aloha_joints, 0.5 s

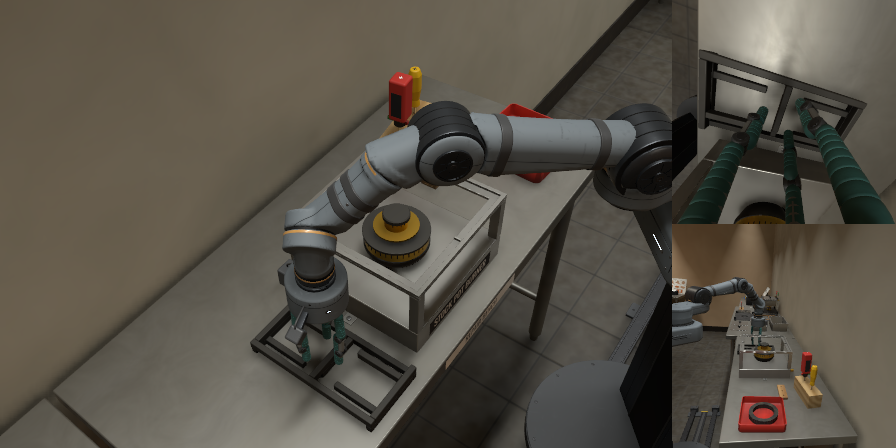R joints -23 18 71 63 -14 53 62, 682 106 66, 1 0 -100, 94 34 1, 50. Torso joints 859. Base. Camera 609 791 1087, 3 -69 -72, -100 3 -7
[-0.401, 0.306, 1.237, 1.100, -0.248, 0.921, 1.075, 0.39, 0.859, 0.000, 0.000, 0.000]

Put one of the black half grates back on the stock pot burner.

[-0.382, 0.286, 1.299, 1.041, -0.245, 0.927, 1.071, 0.39, 0.859, 0.000, 0.000, 0.000]
